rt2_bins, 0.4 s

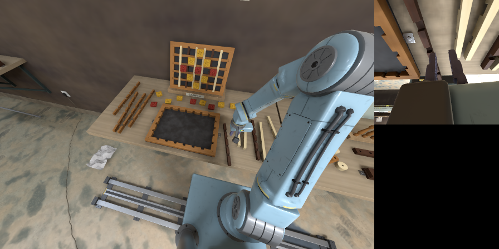R 429 45 62, 1 0 -100, 16 -99 0, 22. Base. Camera 11 202 656, 57 14 -81, 24 -97 0

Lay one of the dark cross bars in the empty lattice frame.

0 107 126 128 128 128 128 177 128 128 128
